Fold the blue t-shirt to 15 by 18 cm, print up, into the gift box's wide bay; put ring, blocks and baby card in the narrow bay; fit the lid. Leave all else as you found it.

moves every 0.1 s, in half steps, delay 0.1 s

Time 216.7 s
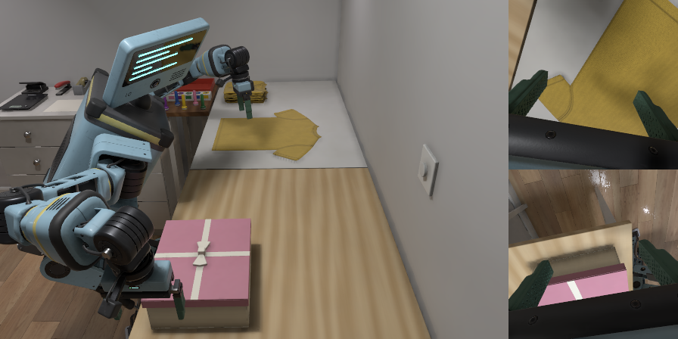C530 R444654389500599514400500503110e380615420 L485654633510599492473510596110e423625684

L490496500
hold
hold
hold
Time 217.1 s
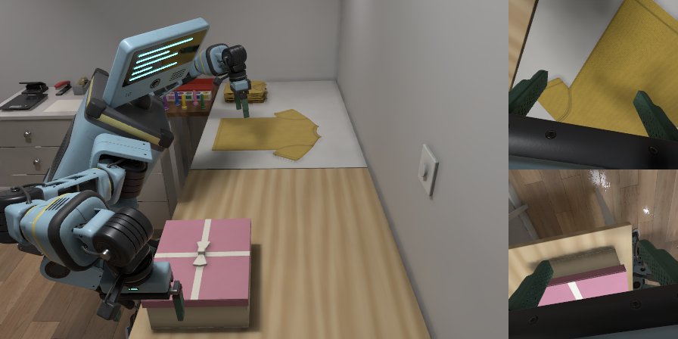C530 R444654389500599514400500503110e380615420 L483654633509599492473510596110e422625684

hold
hold
hold
hold
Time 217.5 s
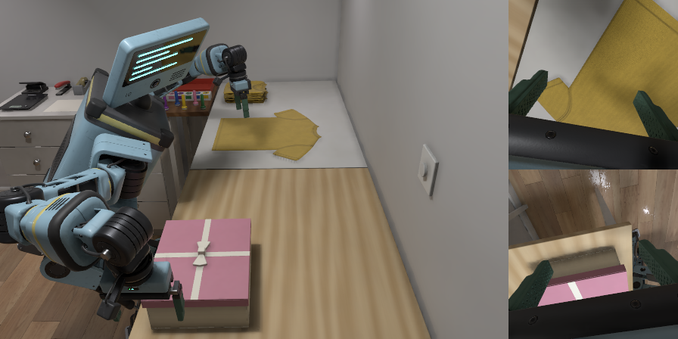C530 R444654389500599514400500503110e380615420 L483654633509599492473510596110e422625684

hold
hold
hold
hold
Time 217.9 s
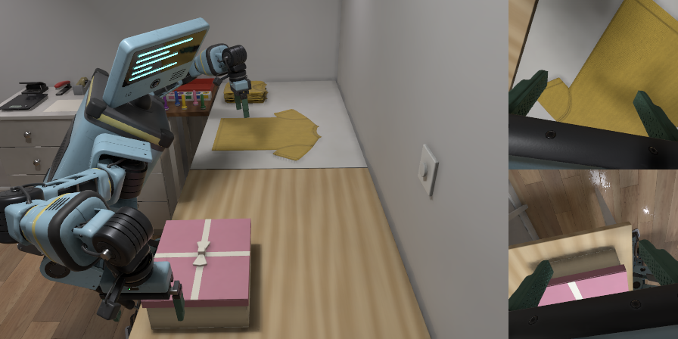C530 R444654389500599514400500503110e380615420 L483654633509599492473510596110e422625684

done
